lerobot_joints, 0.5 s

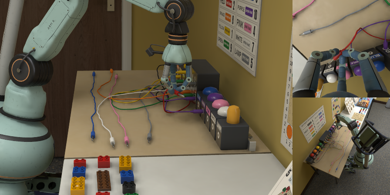R joints 53 18 80 11 73 -71, 355 -400 859, -2 0 -100, 96 27 -2, 6, tips 0 -14 145, 8 7 143, -5 7 143. Torso joints 26. Base. Camera -372 -1710 1292, 41 86 -29, 90 -43 1
{"j1.pos": 52.7, "j2.pos": 18.4, "j3.pos": 80.5, "j4.pos": 10.6, "j5.pos": 73.3, "j6.pos": -70.9, "grip.pos": 4, "thumb_x.pos": 0.0, "thumb_y.pos": -14.5, "thumb_z.pos": 145.3, "index_x.pos": 8.1, "index_y.pos": 6.8, "index_z.pos": 143.4, "middle_x.pos": -4.8, "middle_y.pos": 6.8, "middle_z.pos": 142.5, "t1.pos": 26.4, "forward.pos": 0.0, "left.pos": 0.0, "turn_left.pos": 0.0}

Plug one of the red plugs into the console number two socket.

{"j1.pos": 42.1, "j2.pos": 10.4, "j3.pos": 88.9, "j4.pos": 9.2, "j5.pos": 70.9, "j6.pos": -81.5, "grip.pos": 5, "thumb_x.pos": 1.0, "thumb_y.pos": 10.5, "thumb_z.pos": 129.3, "index_x.pos": -5.0, "index_y.pos": -10.5, "index_z.pos": 131.4, "middle_x.pos": -2.2, "middle_y.pos": -11.7, "middle_z.pos": 135.6, "t1.pos": 26.4, "forward.pos": 0.0, "left.pos": 0.0, "turn_left.pos": 0.0}
